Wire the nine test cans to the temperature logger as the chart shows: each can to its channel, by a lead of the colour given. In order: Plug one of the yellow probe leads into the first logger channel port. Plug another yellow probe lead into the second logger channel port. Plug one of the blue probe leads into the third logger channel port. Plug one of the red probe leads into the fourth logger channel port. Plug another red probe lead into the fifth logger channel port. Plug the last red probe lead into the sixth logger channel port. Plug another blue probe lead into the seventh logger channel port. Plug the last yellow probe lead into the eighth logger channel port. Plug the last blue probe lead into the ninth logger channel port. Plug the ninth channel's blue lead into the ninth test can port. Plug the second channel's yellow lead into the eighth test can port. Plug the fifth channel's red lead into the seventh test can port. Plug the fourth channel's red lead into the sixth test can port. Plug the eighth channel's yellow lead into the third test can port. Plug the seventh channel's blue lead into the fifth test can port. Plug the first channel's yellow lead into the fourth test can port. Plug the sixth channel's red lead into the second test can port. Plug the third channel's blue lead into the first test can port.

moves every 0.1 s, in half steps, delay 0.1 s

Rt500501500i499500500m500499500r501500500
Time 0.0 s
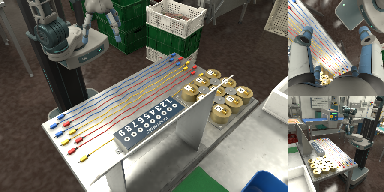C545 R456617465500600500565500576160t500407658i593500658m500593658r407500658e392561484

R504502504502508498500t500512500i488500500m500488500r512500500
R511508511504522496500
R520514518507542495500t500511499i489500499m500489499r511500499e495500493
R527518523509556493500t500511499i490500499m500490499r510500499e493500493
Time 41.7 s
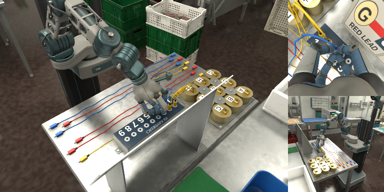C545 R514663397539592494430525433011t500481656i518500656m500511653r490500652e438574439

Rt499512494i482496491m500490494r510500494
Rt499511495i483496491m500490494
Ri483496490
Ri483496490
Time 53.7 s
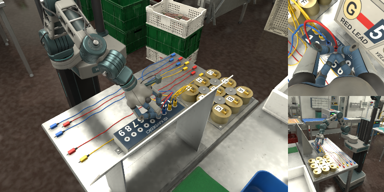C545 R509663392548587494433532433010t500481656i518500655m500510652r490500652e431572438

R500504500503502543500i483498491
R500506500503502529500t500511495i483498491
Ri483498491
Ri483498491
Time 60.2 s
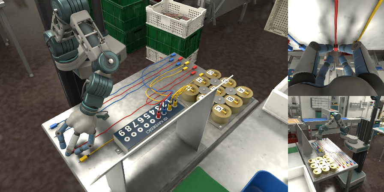C545 R433675361454580460504457410030t500476657i524500657m500525658r475500657e440577431

R500508500t500511500i489500500m500488500r512500500
Rt500507500
R498506500t500502497i495500496m500494496r505500496
Rt500508493i487500491m500490492r509500492
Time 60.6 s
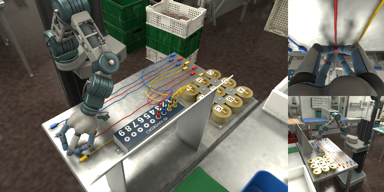C545 R434676361455580460504457410014t500481659i519500659m500515658r485500657e440578431

Rt500512491i481500487m500486488r513500489
Rt500512493m500488491r511500492
R498502500t500511495i482500491m500491495r508500495
Ri483500491m500492495
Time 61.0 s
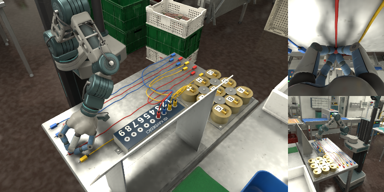C545 R433677361454580460504457410008t500482655i518500655m500509651r490500651e440578431

hold
hold
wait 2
R498500500
R498496500e494504503
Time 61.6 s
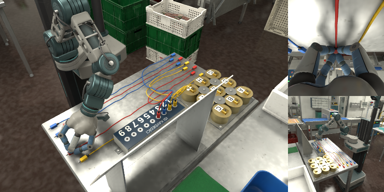C545 R433676361454580460504457410008t500482656i518500656m500509652r490500651e440578431

R498488500t500509496i486500493m500495497r505500498
R500476500t500504498i492500496m500501500r498500501
R504458500t500503499i494500498m500503502r497500502
R504442502500502498500i494500497
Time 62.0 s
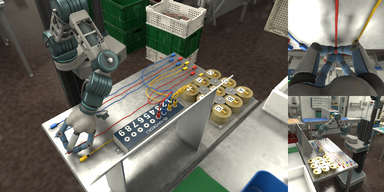C545 R433671361454580460504457410011t500481656i519500656m500512653r488500653e438576433

R509422505500504486500
R517408510500508470500i492500496m500499499r501500499
R530402522500516452500t500506497i490500495m500497498r503500498
R547406530503522436500t500508496i488500494m500495497r505500497
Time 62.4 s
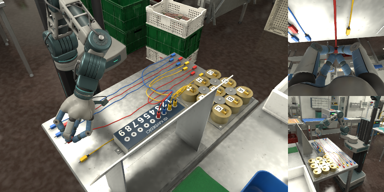C545 R438654364469587462489457410012t500481656i519500656m500512653r487500653e427568442

R564422538508526428500t500509495i486500492m500493496r506500496
R574442543512526429500t500510495i484500492m500492496r508500496
R583462548518526430500t500511494i482500490m500491494r509500495
R589476551524526428500t500511495
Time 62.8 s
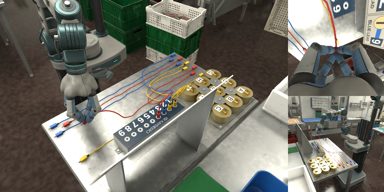C545 R454641372509595471456478413009t500482655i519500655m500510652r490500652e413563452

R594492553530526429500m500492495
R600504556534526431500e476508481
R606518559540522434500
R606528561539518440500
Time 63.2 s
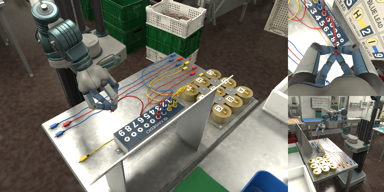C545 R476641384549586486440522423008t500482656i519500655m500509651r490500651e409564450

R595540549531514455500
R576548539521508472500
R547548526510504485500
R524544515
